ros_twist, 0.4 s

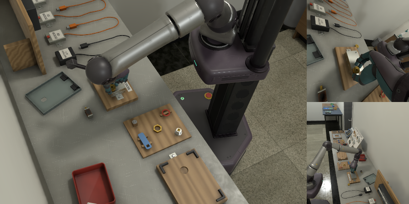R 492 216 62, 0 0 -100, -44 -90 0, 26, tips 15 26 124, 23 67 125, 5 66 125, -10 43 55, -22 42 50. Base. Camera 526 983 1013, -14 -58 -80, -99 16 6

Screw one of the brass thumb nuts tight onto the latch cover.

twist: {linear: {x: 0.001, y: 0.000, z: 0.001}, angular: {x: 0.00, y: 0.01, z: 2.05}}
gripper: {position: 0.029}
thumb: {thumb_x: 0.000, thumb_y: 0.000, thumb_z: 0.000}
index: {index_x: 0.000, index_y: 0.000, index_z: 0.000}
middle: {middle_x: 0.001, middle_y: 0.007, middle_z: 0.000}
ring: {ring_x: 0.002, ring_y: -0.009, ring_z: 0.014}
little: {little_x: -0.001, little_y: -0.004, little_z: 0.013}
cmd_vel: {linear: {x: 0.000, y: 0.000}, angular: {z: 0.000}}
